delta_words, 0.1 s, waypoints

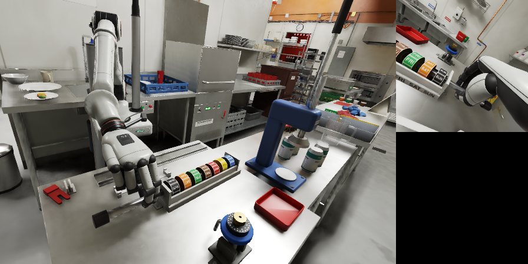R -92 390 399, 26 94 -23, 62 -34 -71, 13, tips 22 49 176, 33 84 178, 9 84 178, -14 61 80, -31 59 72. Camera 448, 5 41 91, 99 -13 0

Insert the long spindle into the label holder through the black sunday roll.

R right 14 up 1 away 13 tipaway 0 close 13t505530489i497483493m499485493r500500500l501500500
